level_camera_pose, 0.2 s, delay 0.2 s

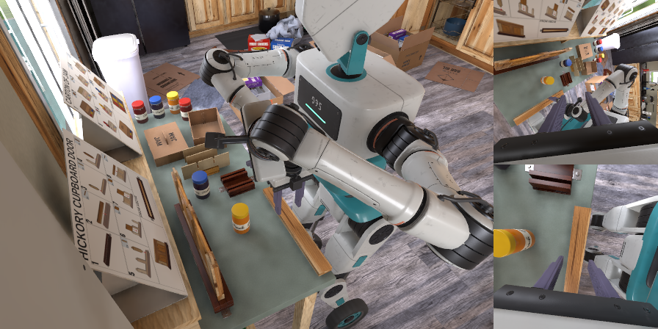R 98 841 684, 0 100 0, 91 0 41, 61. L -13 460 530, -17 70 69, -17 -71 68, 48. Base. Camera 1705, -3 69 72, 100 4 0
R525710421500600500591500541061 L497615383483570569483429568048 B500500500

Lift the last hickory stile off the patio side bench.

R525711421
